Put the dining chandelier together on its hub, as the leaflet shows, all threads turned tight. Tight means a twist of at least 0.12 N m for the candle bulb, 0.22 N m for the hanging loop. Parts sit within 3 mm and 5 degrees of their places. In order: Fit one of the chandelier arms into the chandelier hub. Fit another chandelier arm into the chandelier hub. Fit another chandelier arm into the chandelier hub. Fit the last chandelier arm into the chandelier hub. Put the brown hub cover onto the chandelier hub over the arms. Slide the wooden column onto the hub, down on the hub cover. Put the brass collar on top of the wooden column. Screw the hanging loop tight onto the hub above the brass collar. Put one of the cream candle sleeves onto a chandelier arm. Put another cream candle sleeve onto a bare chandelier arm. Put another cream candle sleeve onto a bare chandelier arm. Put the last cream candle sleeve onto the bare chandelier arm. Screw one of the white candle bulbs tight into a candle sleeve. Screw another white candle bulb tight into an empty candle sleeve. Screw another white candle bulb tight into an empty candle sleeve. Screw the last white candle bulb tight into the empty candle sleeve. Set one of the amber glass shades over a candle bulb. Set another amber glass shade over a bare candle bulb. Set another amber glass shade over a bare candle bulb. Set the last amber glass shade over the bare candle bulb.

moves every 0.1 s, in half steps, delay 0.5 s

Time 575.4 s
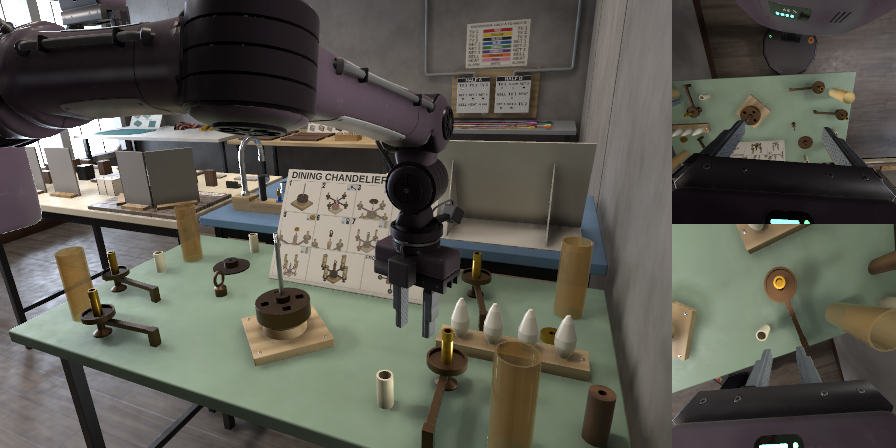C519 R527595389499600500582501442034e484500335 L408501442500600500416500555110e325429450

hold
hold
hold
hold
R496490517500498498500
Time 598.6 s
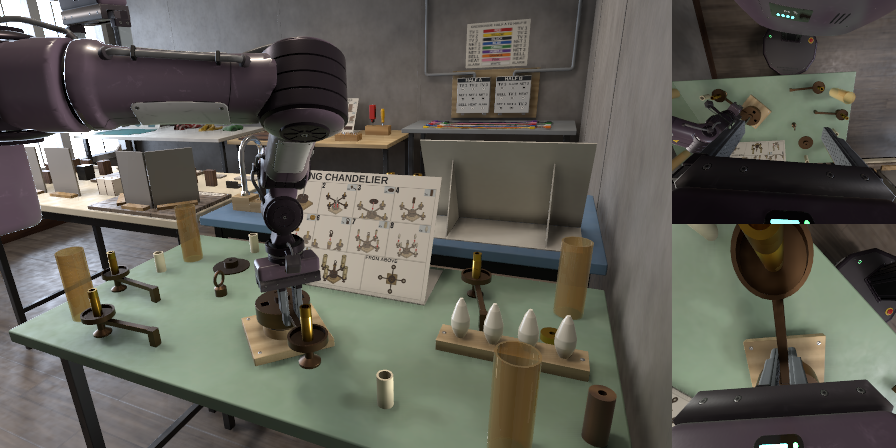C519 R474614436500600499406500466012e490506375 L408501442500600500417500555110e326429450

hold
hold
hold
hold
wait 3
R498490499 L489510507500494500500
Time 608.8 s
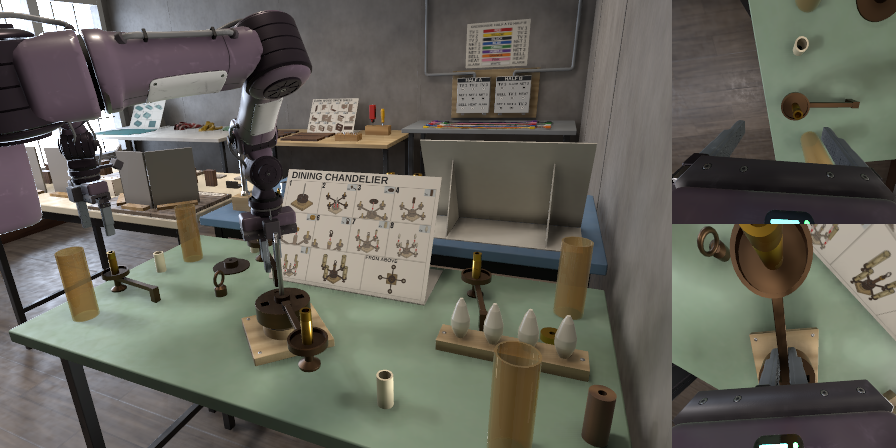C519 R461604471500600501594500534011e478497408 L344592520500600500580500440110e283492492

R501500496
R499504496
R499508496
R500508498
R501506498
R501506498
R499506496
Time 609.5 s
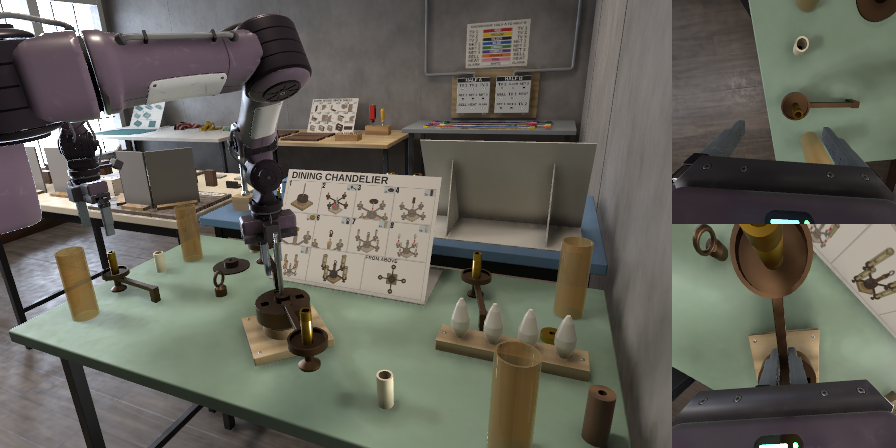C519 R461605471500600501594500534011e478498408 L344592520500600500580500440110e283492492

R499506496
R500506498
hold
hold
hold
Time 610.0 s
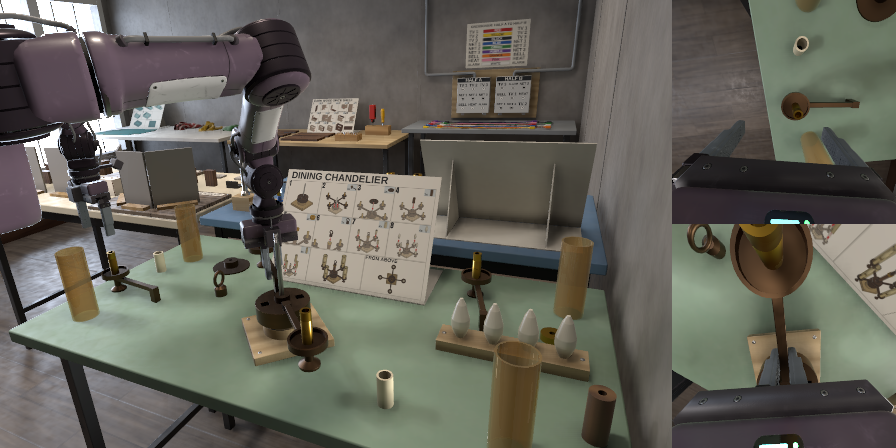C519 R461607471500600501594500533011e478499409 L344592520500600500580500440110e283492492

R500508498
R501520498
R501520496
R501514496
R500510498
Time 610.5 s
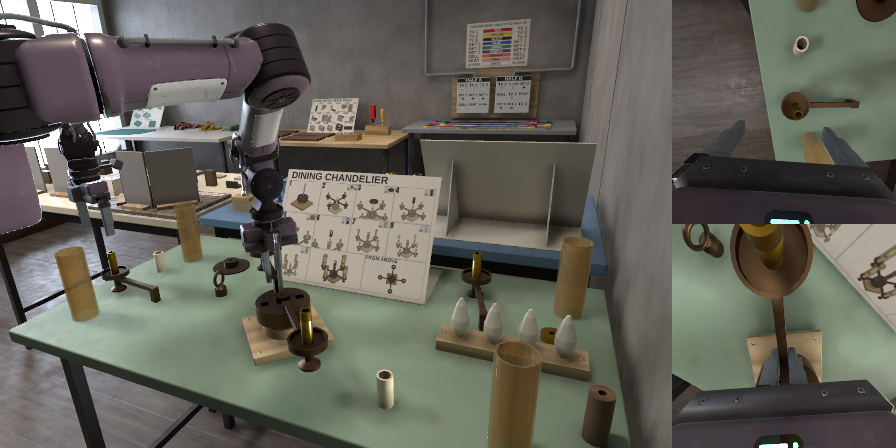C519 R461609471500600501594500534011e478500409 L344592520500600500580500440110e283492492

R500508498
hold
hold
hold
hold
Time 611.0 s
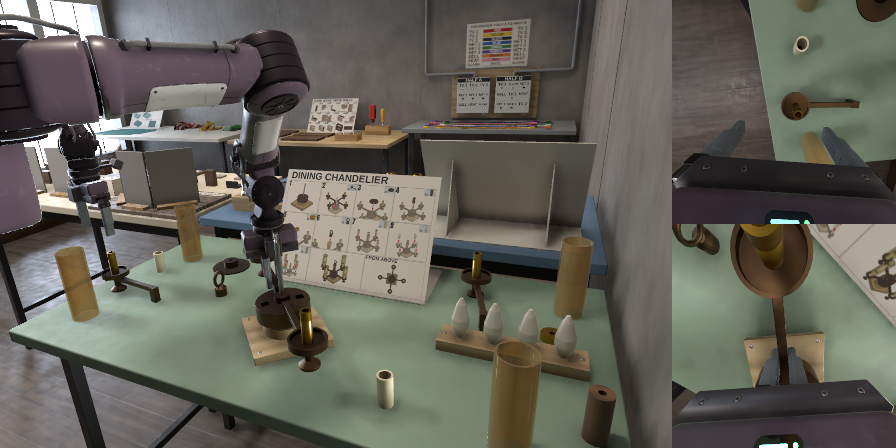C519 R461613471500600501594500534011e477502410 L344592520500600500580500440110e283492492

R501500496500500502523
hold
hold
R501500498502500500500
hold
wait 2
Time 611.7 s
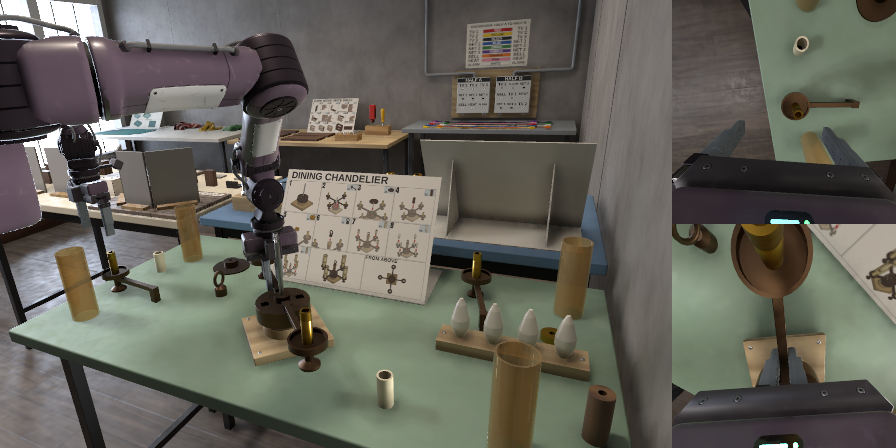C519 R461614471499600501594500534011e477503410 L344592520500600500580500440110e283492492

hold
R499492496
R499480496
R500462498
R500444498
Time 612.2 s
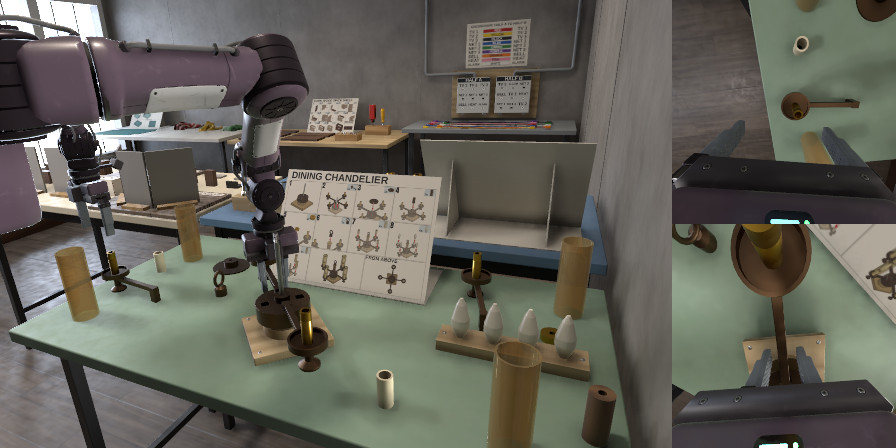C519 R461614471500600501594500534034e477503410 L344592520500600500580500440110e283492492

R500426498
R501408498
R503398495500504500500
R506392492500512500500
R522400482498522500500e505450472
R548414468498534500500e510454458
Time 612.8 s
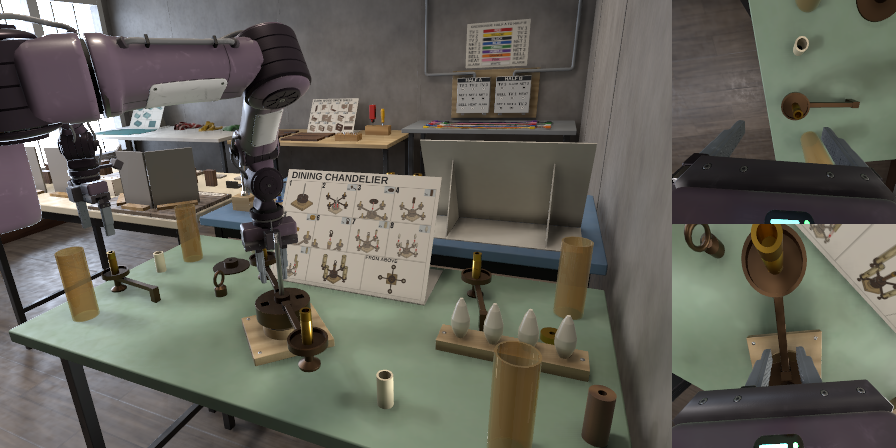C519 R461605471500600502594500534034e479496407 L344592520500600500580500440110e283492492

R569440454500542500500e514464449
R585472444500546500500e519484444
R592498438498546500500e521502443
R594512438498544500500e520514448
R592514440500544500500e517518453
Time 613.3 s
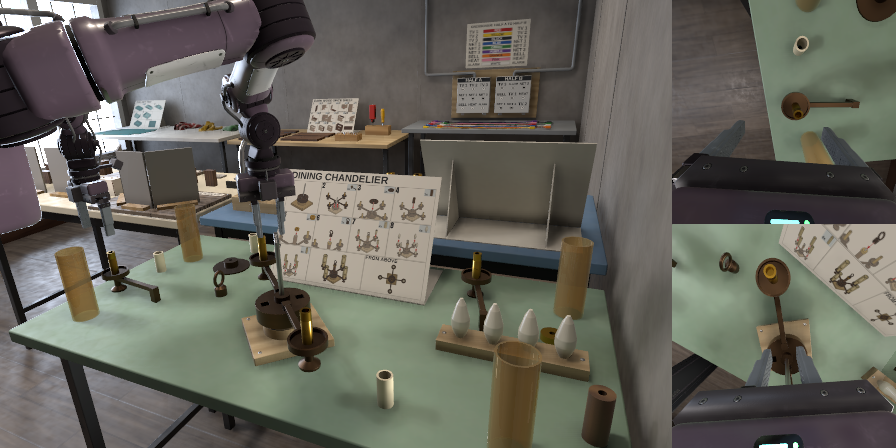C519 R465578469500600501598500522034e481483398 L344592520500600500580500440110e283493492

R592516440500546500500e515518451
R592516438500546500500e511516460
R592516438500544500500
R590520441500544500500
R587528442500544498500
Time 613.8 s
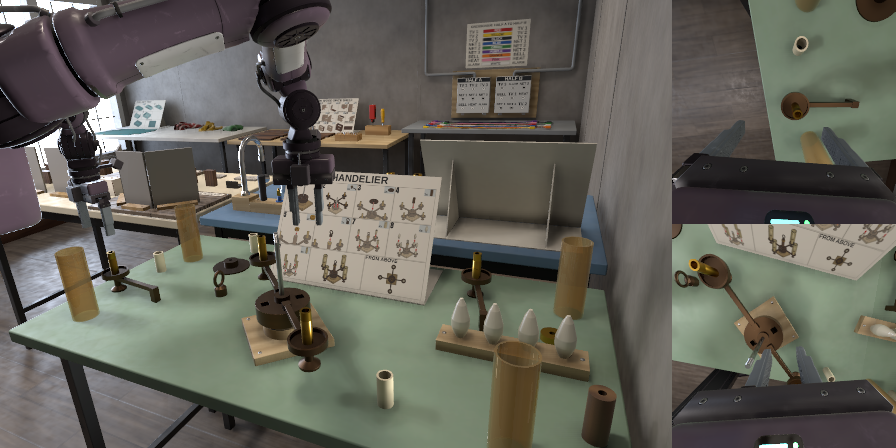C519 R488573454500600501598500479034e487482381 L345592520500600500580500440110e283492492

R576538448500542498500
R560548458500534500500
R539552474500524500500
R519548487500516498500
R505532495500508498500
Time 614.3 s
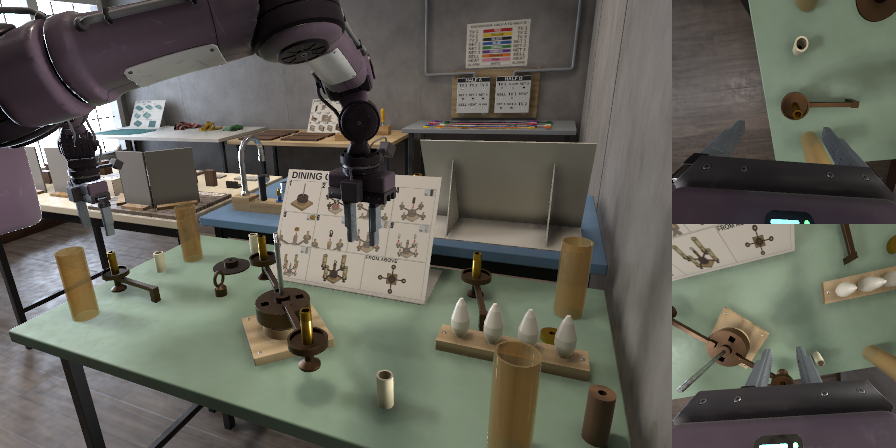C519 R514579438500600501580501440034e490488370 L345592520500600500580500440110e283492492

hold
hold
hold
R498498499
hold
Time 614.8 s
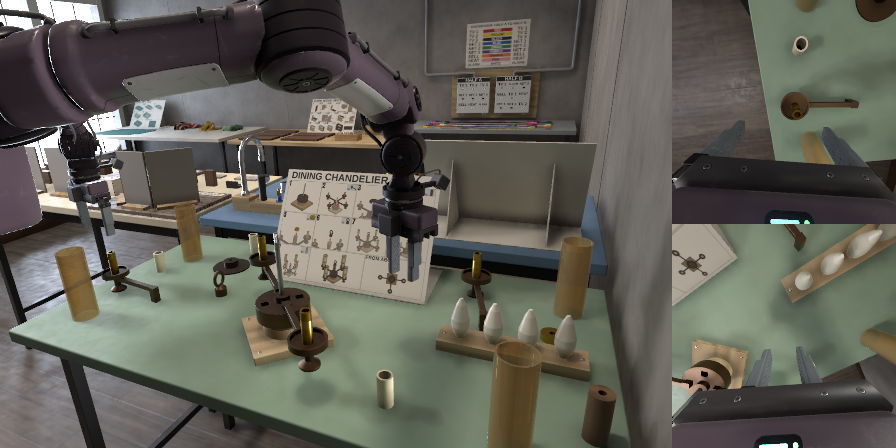C519 R526592430500600500562500422034e490494371 L345592520500600500580500440110e283492492

hold
R498498500
R496498501
hold
hold
hold
